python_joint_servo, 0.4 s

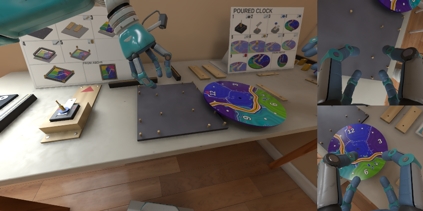R joints 21 76 -18 112 -83 58 -72, 453 -331 1018, 37 55 -75, 27 -84 -47, 57, tips 0 -35 123, 36 0 123, 0 36 123, -36 0 123. L joints 53 32 -47 99 -101 81 -33, 427 43 961, -7 -48 -87, -12 -86 49, 56, tips 0 37 123, 33 0 123, 0 -33 123, -32 0 123. Torso joints 502. Base. Head 6 42. Camera 160 9 1103, 74 8 -67, 10 -99 0
right.servo_j([0.359, 1.329, -0.320, 1.960, -1.444, 1.010, -1.260])
right.gripper.move(0.057)
right.move_thumb(0.000, -0.035, 0.123)
right.move_index(0.036, 0.000, 0.123)
right.move_middle(0.000, 0.036, 0.123)
right.move_ring(-0.036, 0.000, 0.123)
left.servo_j([0.933, 0.562, -0.829, 1.736, -1.764, 1.421, -0.582])
left.gripper.move(0.056)
left.move_thumb(0.000, 0.037, 0.123)
left.move_index(0.033, 0.000, 0.123)
left.move_middle(0.000, -0.033, 0.123)
left.move_ring(-0.032, 0.000, 0.123)
torso.move(0.502)
base.move(0.000, 0.000, 0.000)
head.move(0.105, 0.732)

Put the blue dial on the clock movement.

right.servo_j([0.247, 1.258, -0.285, 1.822, -1.273, 1.084, -1.719])
right.gripper.move(0.058)
right.move_thumb(0.000, -0.036, 0.123)
left.servo_j([0.979, 0.394, -0.855, 1.503, -1.739, 1.260, -1.105])
left.gripper.move(0.054)
left.move_thumb(0.000, 0.034, 0.124)
left.move_index(0.033, 0.000, 0.124)
left.move_middle(0.000, -0.034, 0.124)
left.move_ring(-0.034, 0.000, 0.123)
